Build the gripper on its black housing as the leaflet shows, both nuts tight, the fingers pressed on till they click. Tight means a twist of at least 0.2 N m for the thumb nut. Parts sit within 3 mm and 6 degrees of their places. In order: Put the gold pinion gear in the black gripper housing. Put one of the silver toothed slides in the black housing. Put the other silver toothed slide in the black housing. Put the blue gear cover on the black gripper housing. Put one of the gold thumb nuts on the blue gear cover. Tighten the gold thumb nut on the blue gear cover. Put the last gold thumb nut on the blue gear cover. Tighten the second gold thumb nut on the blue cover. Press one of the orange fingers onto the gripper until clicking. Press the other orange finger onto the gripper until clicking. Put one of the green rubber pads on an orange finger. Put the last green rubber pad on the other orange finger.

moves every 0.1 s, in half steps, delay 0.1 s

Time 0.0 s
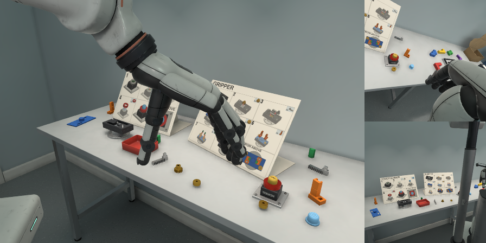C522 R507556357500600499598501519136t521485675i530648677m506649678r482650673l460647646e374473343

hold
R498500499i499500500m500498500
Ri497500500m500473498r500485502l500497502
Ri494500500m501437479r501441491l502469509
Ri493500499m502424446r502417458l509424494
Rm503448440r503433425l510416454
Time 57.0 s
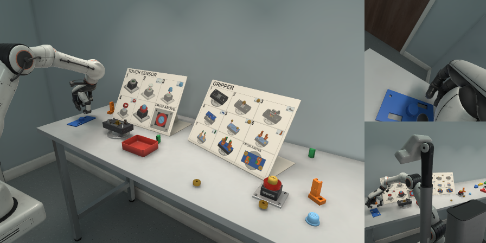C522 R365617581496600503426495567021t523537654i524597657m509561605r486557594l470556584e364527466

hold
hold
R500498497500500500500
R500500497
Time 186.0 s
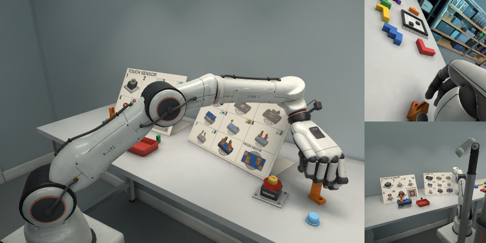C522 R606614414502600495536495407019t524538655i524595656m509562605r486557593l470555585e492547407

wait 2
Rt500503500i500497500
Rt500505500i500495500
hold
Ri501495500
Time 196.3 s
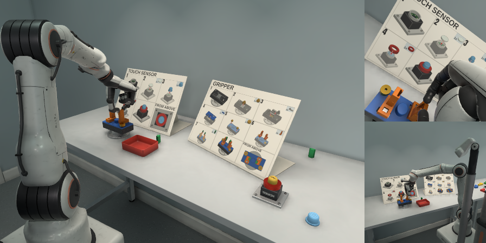C522 R433597531498600503561499579006t525546656i525583657m509565589r485561579l469560572e422509398

Rt502520490i504480488
Rt501509496i502491496
R501498498t499500500i498501500
Rt499499500i496502500
Rt500498500i499503500
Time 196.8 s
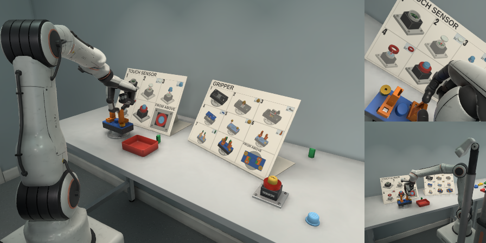C522 R433597531498600503561498579007t525546656i526583658m509565589r485561579l469560572e422509398

Rt500497500i499503500
Rt500495500i499505500m500500501r501500501l500500501
Rt500496499i499505499m500499507r501497504l499500504
Rt500499499m500499508r501497509l500497507
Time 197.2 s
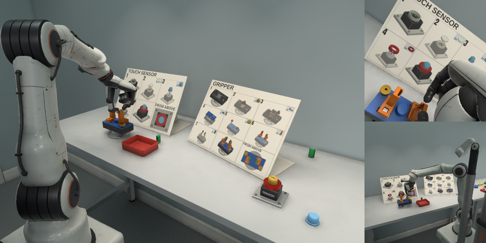C522 R433597531498600503561499579013t525541656i525588657m509564590r486560580l468560573e422509398

Rt500502499m500500508r499500506l502495506
Rt500503500m500499508r499499504l502497505
R501490496m499499507r499500503l502499504
R501478496m499499505r500500503l500501504
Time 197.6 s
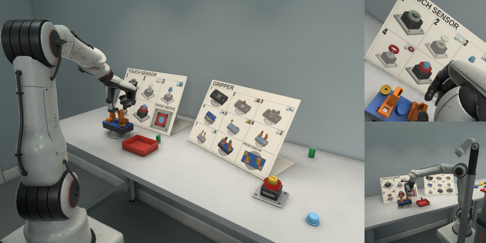C522 R433597531498600503561499579012t525543655i525590657m509563601r486558588l469555581e422509398

R501466498r500500503l500500502
R501462498500498500500i500499500m500500502r500500503l500500502
R509472495500488500500
R521492491500476500500r500499502
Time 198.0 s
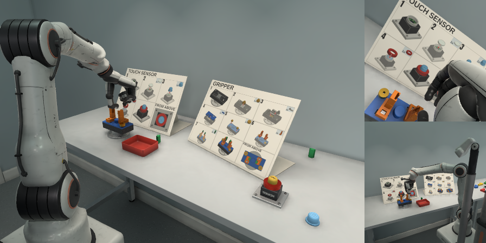C522 R433590531498600503560499580011t525543655i525590657m509562605r486558592l469555584e422509396

R532504487500466503500
R538506485502460504500
R540502486505460504500
R538504485505460504500
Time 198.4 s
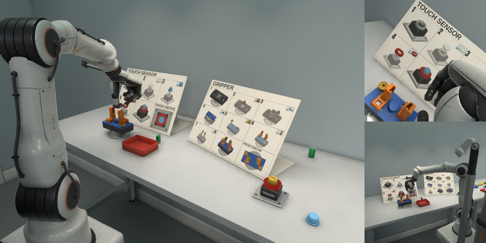C522 R439591528496600502537499593011t525544655i525590657m509562605r486557594l469555585e424508392

R537502487505462504500
R536504488503466505500
R536506488502464507500
R536506488502462507500
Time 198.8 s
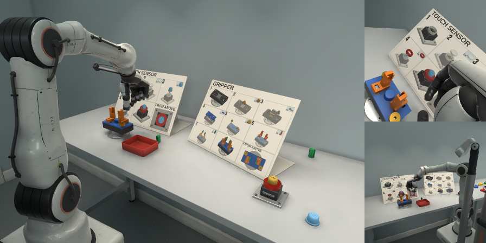C522 R447592526493600502509498600011t525544655i525590657m509562605r486557594l469555585e427508393

R539506488502460507500
R543506486502454507500
R546510486501450508500
R550512484498448509500
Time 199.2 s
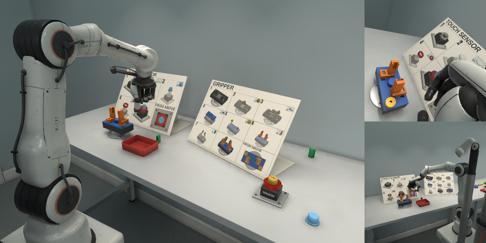C522 R455594523488599500476497597011t525544655i525590657m509562605r486557594l469555585e434511402

R550516484498446509500
R550518484496444507500
R548522486494444508500
R546526486494444508500
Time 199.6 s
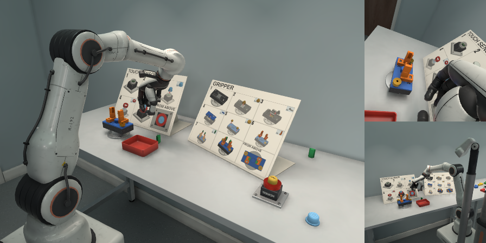C522 R465597520485599494439496579011t525544655i525590657m509562605r486557594l469555585e447519416

R544530485492444506500
R538530485493450505500
R533530489495456503500
R523524491494468501500
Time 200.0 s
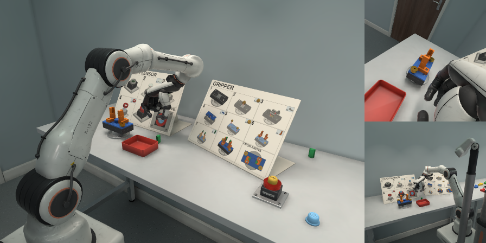C522 R474603516485598485413494549011t525544655i525590657m509562605r486557594l469555585e458532430

R514516493494478501500
R507508495
hold
hold
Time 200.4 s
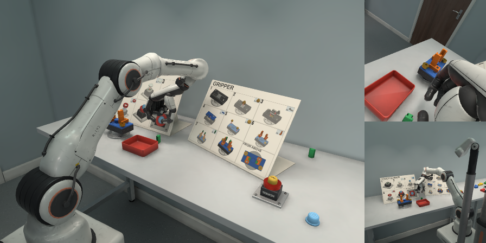C522 R477606515487597482407494537011t525544655i525590657m509562605r486557594l469555585e460537434

hold
hold
hold
R500500497500498500500
R501500496
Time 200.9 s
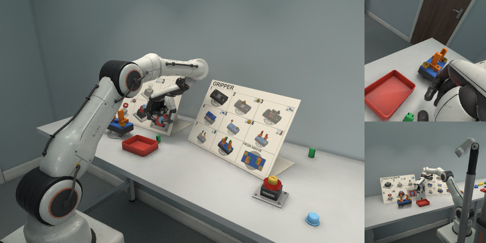C522 R477607515487597481407494537011t525544655i525590657m509562605r486557594l469555585e460537435

hold
hold
hold
R498516490500504500500
R496534483500506500500
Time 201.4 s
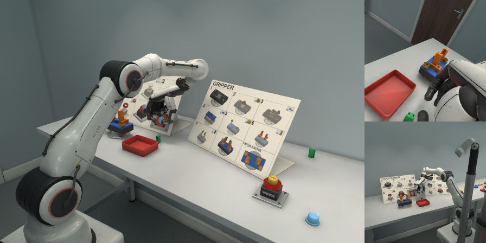C522 R477608514487597481407495538011t525544655i525590657m509562605r486557594l469555585e460536434

R496538483500506500500
R496536486501506498500
R498534490
R499530494501502498500
